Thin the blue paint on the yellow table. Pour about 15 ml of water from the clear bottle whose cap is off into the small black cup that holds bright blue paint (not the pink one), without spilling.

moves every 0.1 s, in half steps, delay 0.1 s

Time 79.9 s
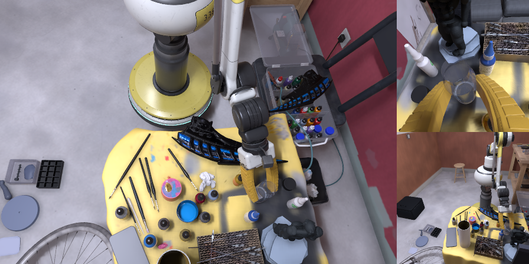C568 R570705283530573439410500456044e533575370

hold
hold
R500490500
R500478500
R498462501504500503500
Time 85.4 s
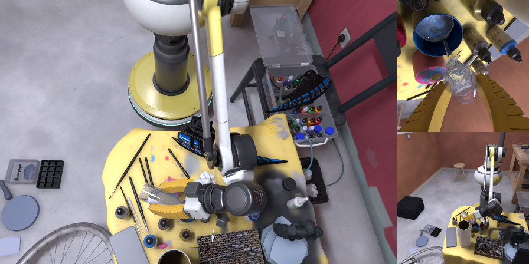C568 R496698276426567509465475410044e524600360

R500498500501500502500
hold
hold
hold
R500498500
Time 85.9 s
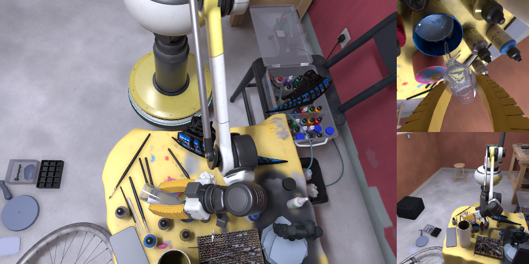C568 R496698276426566510466475410044e524600360

R500498500501500502500
hold
hold
hold
hold
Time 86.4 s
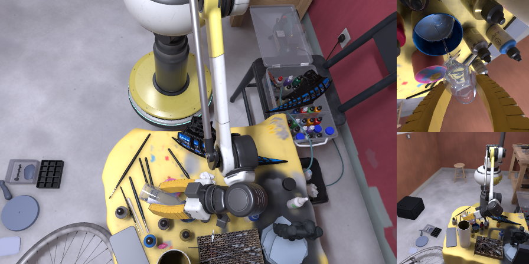C568 R496697276425565510466475409044e524601360

R500502500498500496500
R500504500496500493500
R498502501495500487500
R497496499493500481500
R498488501491500473500
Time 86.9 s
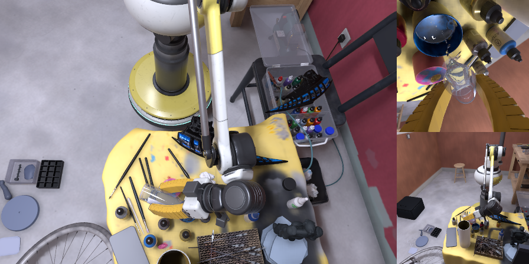C568 R496698276429570508464474410044e523597360

R503478501489500470500
R510466502487504466500
R521458502487510466500
R540458504485512467500
R559464506486512469500
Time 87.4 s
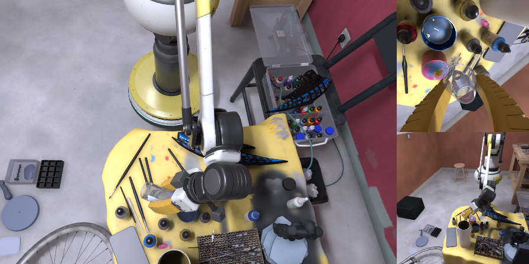C568 R500690277454589501453476415044e516574366

R578470507486512469500
R590474508485512470500
R599478510484514468500
R605482512484514468500
R607488511482512469500
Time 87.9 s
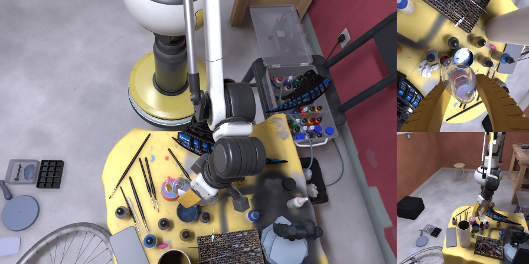C568 R520683279478597492438480424044e518563373

R608494510480512470500
R601500509481512472500
R594504508481512472500
R585508508480512470500
R580514506478512471500
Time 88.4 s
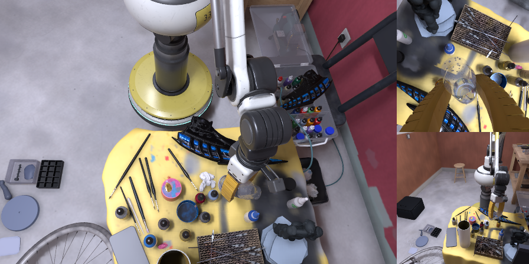C568 R548681281502597476424486436044e523556379

R568520506477512473500
R558528504477512473500
R547534503477512473500
R537540501477512476500
R527548500477512478500
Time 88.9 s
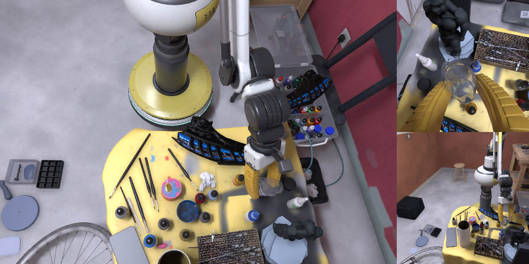C568 R566687283522586454415494448044e528558379

R516552501481510480500
R507552501486506487500
R504552500492504493500
R502542499
R500528500
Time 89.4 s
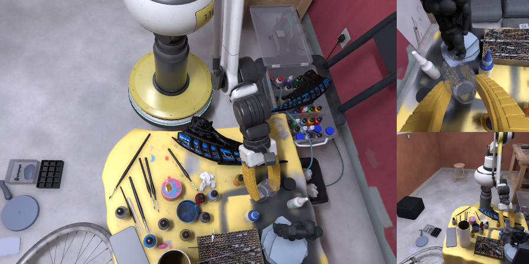C568 R570701283530573439410500456044e533572371

R499512503
hold
hold
hold
R500500500500500500530
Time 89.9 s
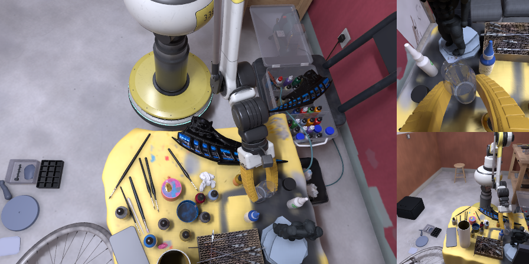C568 R570705283530573439410500456044e533575370

hold
hold
hold
hold
hold
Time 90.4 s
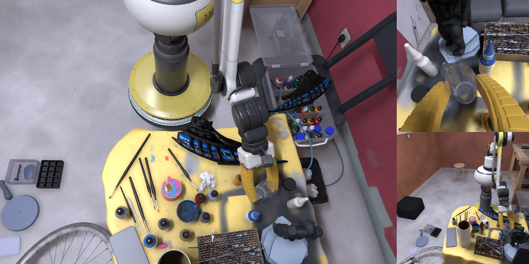C568 R570705283530573439410500456070e533575370

hold
hold
R499498503
R496490506
R493480513
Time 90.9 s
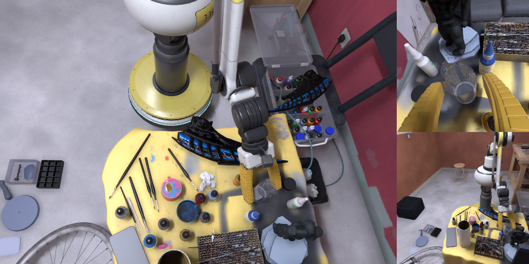C568 R570705283530573439410500456074e533575370

R489470522
R487458527
R486446530
R485434528
R485424528
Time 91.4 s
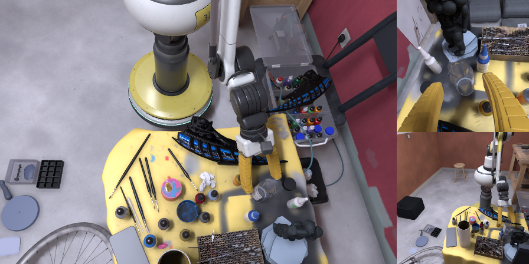C568 R567695289530573439410500456074e531565375

R486424525
R490432521
R493448513
R496464506
R497478504
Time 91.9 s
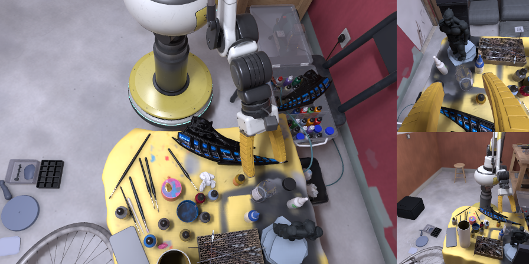C568 R564676295530574439410500456074e526548387

hold
hold
R501500497
hold
R500500500
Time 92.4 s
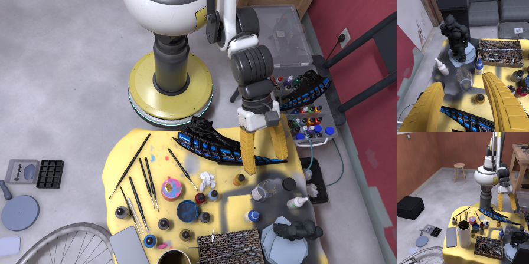C568 R564673296530573439410500456074e525546389

hold
hold
hold
hold
hold
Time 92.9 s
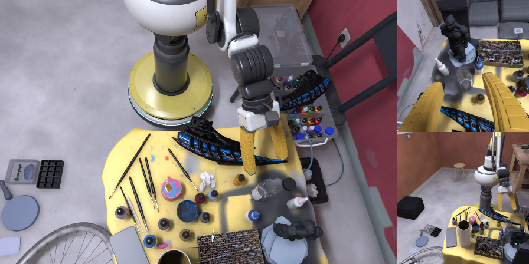C568 R564673296530573439410500456074e525546389

hold
hold
hold
hold
hold
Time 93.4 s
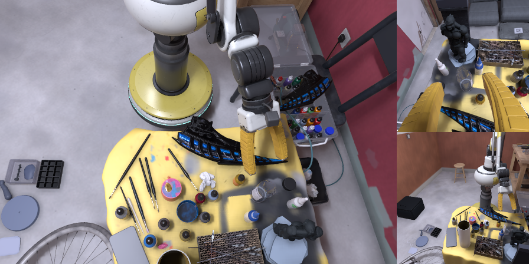C568 R564673296530573439410500456074e525546389

hold
hold
hold
hold
hold
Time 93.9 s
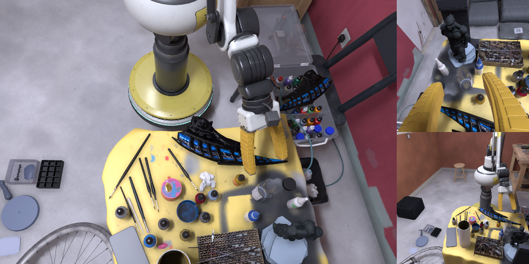C568 R564673296530573439410500456074e525546389

done
